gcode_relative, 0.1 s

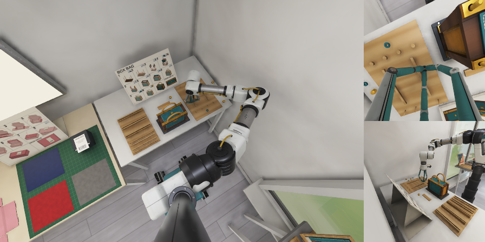R 492 -382 67, 1 0 -100, 79 61 1, 6, tips 0 -8 198, 9 5 198, -9 4 199. Base. Camera 28 -39 1133, 31 -18 -93, -50 -87 0

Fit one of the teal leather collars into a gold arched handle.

G91 G1 X1.0 Y12.1 Z18.8 A0.3 B0.4 C3.7 S0.0
